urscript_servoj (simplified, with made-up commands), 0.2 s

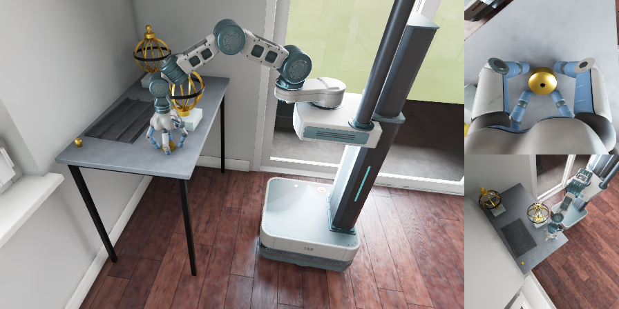R joints -22 -2 58 70 0 52 5, 664 257 778, 0 0 -100, 95 31 0, 70, tips 0 -45 158, 45 0 158, 0 44 158, -44 0 157. Torso joints 569. Base. Camera 245 1113 1457, 14 -77 -62, -98 -19 2
servoj([-0.3753, -0.0383, 1.0182, 1.2148, 0.0057, 0.9056, 0.0953])
rq_move(144)
set_thumb([0.000, -0.045, 0.158])
set_index([0.045, 0.000, 0.158])
set_middle([0.000, 0.044, 0.158])
set_ring([-0.044, 0.000, 0.157])
set_torso([0.569])
set_base([0.000, 0.000, 0.0000])

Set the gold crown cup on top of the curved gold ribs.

servoj([-0.3753, -0.0385, 1.0177, 1.2161, 0.0061, 0.9046, 0.0952])
rq_move(159)
set_thumb([0.000, -0.039, 0.158])
set_index([0.040, 0.000, 0.158])
set_middle([0.000, 0.039, 0.158])
set_ring([-0.039, 0.000, 0.157])
set_base([0.000, 0.000, -0.0004])
